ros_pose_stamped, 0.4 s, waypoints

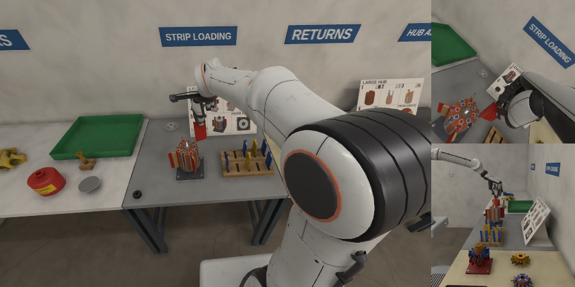R 650 159 292, 6 -2 -100, 98 18 6, 0, tips 21 55 176, 33 78 178, 9 75 177, -14 60 79, -31 59 72. Base. Camera 24 150 756, 72 -6 -69, -9 -100 0
pose: {position: {x: 0.6501, y: 0.1590, z: 0.2921}, orientation: {x: 0.641, y: 0.767, z: 0.012, w: 0.029}}
gripper: {position: 0.0000}
thumb: {thumb_x: 0.0213, thumb_y: 0.0555, thumb_z: 0.1760}
index: {index_x: 0.0331, index_y: 0.0777, index_z: 0.1784}
middle: {middle_x: 0.0087, middle_y: 0.0753, middle_z: 0.1773}
ring: {ring_x: -0.0144, ring_y: 0.0603, ring_z: 0.0793}
little: {little_x: -0.0309, little_y: 0.0590, little_z: 0.0721}
base: {forward: 0.0000, left: 0.0000, turn_left: 0.000}

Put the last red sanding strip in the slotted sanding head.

pose: {position: {x: 0.6519, y: 0.1632, z: 0.2795}, orientation: {x: 0.640, y: 0.767, z: 0.018, w: 0.024}}
thumb: {thumb_x: 0.0233, thumb_y: 0.0785, thumb_z: 0.1670}
index: {index_x: 0.0302, index_y: 0.0634, index_z: 0.1728}
middle: {middle_x: 0.0078, middle_y: 0.0658, middle_z: 0.1722}
ring: {ring_x: -0.0143, ring_y: 0.0604, ring_z: 0.0792}
little: {little_x: -0.0300, little_y: 0.0586, little_z: 0.0730}
base: {forward: -0.0002, left: -0.0001, turn_left: 0.000}
